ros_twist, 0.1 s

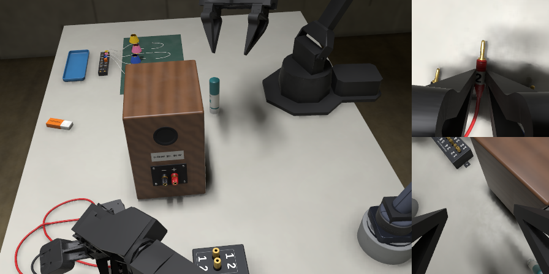R 272 -272 255, 16 61 -77, 86 -48 -20, 66. L 459 31 14, -12 -31 -94, -21 94 -28, 9. Camera 337 455 688, -1 -74 -67, -100 3 -1

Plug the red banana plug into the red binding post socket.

right_twist: {linear: {x: 0.000, y: 0.000, z: 0.000}, angular: {x: 0.00, y: 0.00, z: 0.00}}
right_gripper: {position: 0.066}
left_twist: {linear: {x: 0.008, y: 0.008, z: 0.004}, angular: {x: -0.06, y: 0.63, z: 1.10}}
left_gripper: {position: 0.012}
